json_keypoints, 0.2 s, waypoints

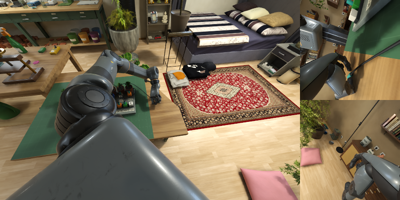R 391 -338 297, -1 0 -100, -20 -98 0, 28, tips 17 16 108, 27 77 109, 6 44 75, -13 40 67. L 457 293 4, 9 -55 -83, 90 40 -17, 9, tips 17 -29 107, 26 -64 109, 6 -44 74, -13 -41 66. Base. Head 43 54. Camera 103 50 624, 42 40 -81, 68 -73 0
{"right": {"points": [391.9, -337.9, 417.1, 395.5, -314.5, 297.1, 386.0, -361.2, 297.1], "thumb": [17.4, 16.3, 107.9], "index": [26.7, 76.8, 108.7], "middle": [5.6, 44.0, 74.8], "ring": [-13.1, 40.1, 66.7]}, "left": {"points": [446.4, 359.6, 103.9, 469.8, 299.0, 1.9, 444.0, 287.4, 6.9], "thumb": [17.1, -28.8, 107.1], "index": [25.6, -64.4, 108.8], "middle": [5.6, -43.5, 74.5], "ring": [-13.1, -40.5, 66.2]}, "base": [0.0, 0.0, 0.000], "head": [0.752, 0.951]}

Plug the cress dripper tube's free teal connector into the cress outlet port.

{"right": {"points": [392.4, -337.9, 417.0, 396.0, -314.4, 296.9, 386.4, -361.3, 297.0], "thumb": [17.5, 16.3, 108.2], "index": [26.4, 76.8, 108.4], "middle": [5.6, 43.9, 74.6], "ring": [-13.4, 39.6, 66.8]}, "left": {"points": [446.5, 358.7, 101.8, 466.8, 296.6, 0.5, 446.5, 287.6, 4.5], "thumb": [17.1, -32.8, 108.1], "index": [24.6, -59.5, 108.8], "middle": [5.6, -43.5, 74.6], "ring": [-13.3, -40.3, 65.6]}}
